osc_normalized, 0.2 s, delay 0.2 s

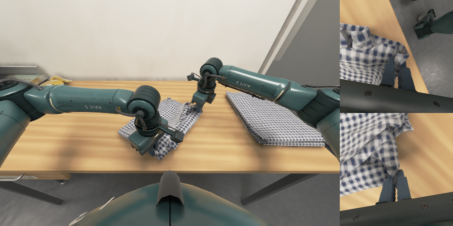R 536 -139 907, 14 0 -99, 77 -62 11, 6. L 319 59 907, 0 1 -100, -78 62 1, 8. Base. Head 0 43. Camera 112 0 1278, 73 0 -68, 0 -100 0

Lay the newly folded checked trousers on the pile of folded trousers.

[0.099, -0.011, -0.001, -0.026, -0.044, 0.098, 1.00, 0.028, -0.107, -0.002, 0.002, -0.007, 0.099, 0.92, 0.000, 0.000, 0.000, 0.000, 0.000]
